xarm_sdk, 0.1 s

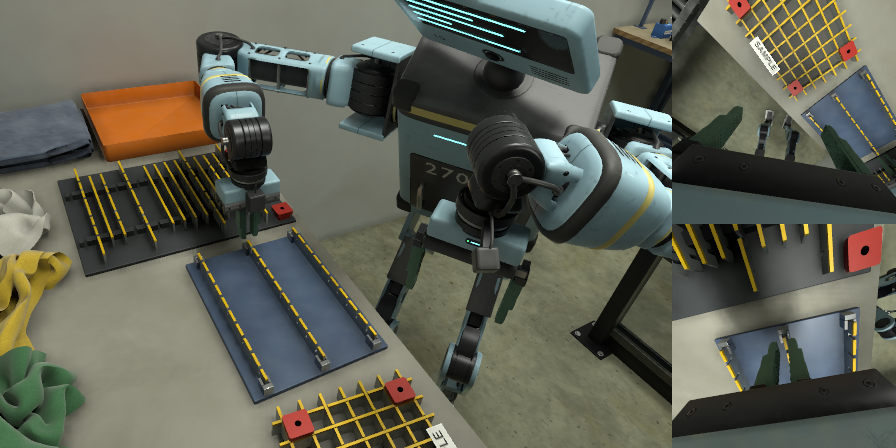R 374 -365 69, -1 -1 -100, -82 57 0, 13. L 540 59 257, 0 0 -100, 0 -100 0, 110. Base. Camera 1065 76 730, -74 -28 -61, -42 90 10
right.set_servo_cartesian([374.2, -365.1, 69.0, 179.8, -0.5, -124.7])
right.set_gripper_position(104)
left.set_servo_cartesian([539.9, 58.9, 256.7, 180.0, 0.0, 0.0])
left.set_gripper_position(850)
base.move(0.0, 0.0, 0.0)

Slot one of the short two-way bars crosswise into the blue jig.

right.set_servo_cartesian([352.5, -412.2, 68.4, 180.3, -0.6, -124.7])
left.set_servo_cartesian([539.8, 59.0, 256.7, 180.0, 0.0, 0.0])
base.move(0.0, -0.1, 0.0)
